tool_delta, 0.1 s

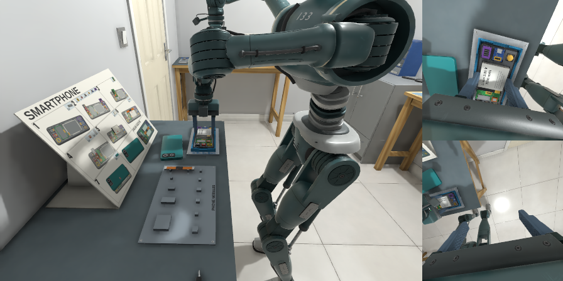R 19 149 1005, 0 100 0, 3 0 100, 110. L -26 387 743, 0 100 1, 100 0 -2, 55. Base. Camera 1280, 0 50 86, 100 0 0

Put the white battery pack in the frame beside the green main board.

L500500503500500499497
